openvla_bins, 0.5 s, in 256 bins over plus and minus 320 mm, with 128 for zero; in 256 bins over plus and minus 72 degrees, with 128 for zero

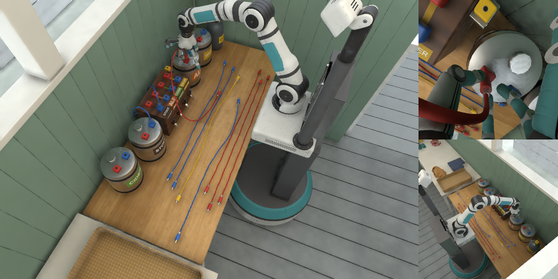R -127 -463 1635, -8 46 88, 59 -69 41, 30, tips 0 -21 146, 112 -36 130, 13 18 147, -16 21 146, -113 -37 129. Base. Camera 1395, 0 -51 -86

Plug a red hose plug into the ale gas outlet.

128 128 128 128 128 128 28 128 128 128 128 128 128 126 125 128 130 126 128 128 128 128 128 128 128
